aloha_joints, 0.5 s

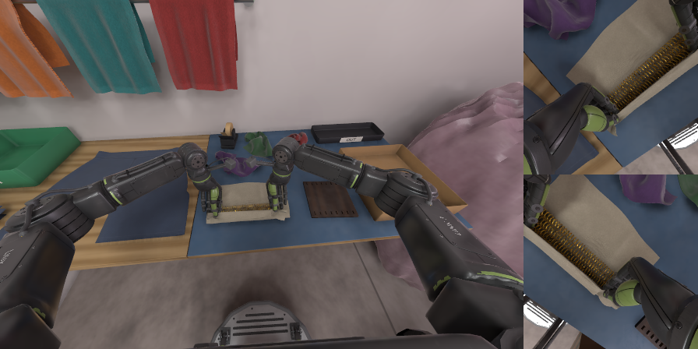R joints 69 24 -78 83 77 -88 49, 447 -66 813, -65 -2 -76, 75 17 -64, 0, tips 14 40 125, 21 51 126, 4 49 126, -13 47 122, -28 49 109. L joints 68 36 -77 91 78 -89 49, 436 139 813, -65 -2 -76, -76 10 65, 0, tips 16 -40 125, 24 -52 126, 4 -49 126, -12 -47 122, -28 -49 109. Torso joints 374. Base. Head -3 46. Camera 104 -4 1344, 69 -4 -72, -5 -100 0
[1.179, 0.629, -1.335, 1.584, 1.357, -1.545, 0.850, 0.00, 0.016, -0.040, 0.125, 0.024, -0.052, 0.126, 0.004, -0.049, 0.126, -0.012, -0.047, 0.122, -0.028, -0.049, 0.109, 1.211, 0.420, -1.366, 1.456, 1.339, -1.544, 0.849, 0.00, 0.014, 0.040, 0.125, 0.021, 0.051, 0.126, 0.004, 0.049, 0.126, -0.013, 0.047, 0.122, -0.028, 0.049, 0.109, 0.374, 0.000, 0.000, 0.000, -0.051, 0.805]

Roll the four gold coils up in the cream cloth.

[1.181, 0.617, -1.331, 1.545, 1.376, -1.549, 0.823, 0.00, 0.017, -0.063, 0.116, 0.020, -0.038, 0.120, 0.005, -0.043, 0.122, -0.012, -0.047, 0.122, -0.028, -0.050, 0.109, 1.218, 0.400, -1.367, 1.413, 1.349, -1.556, 0.820, 0.01, 0.017, 0.062, 0.116, 0.020, 0.036, 0.120, 0.005, 0.044, 0.123, -0.013, 0.047, 0.122, -0.028, 0.049, 0.109, 0.374, 0.000, 0.000, 0.000, -0.051, 0.805]
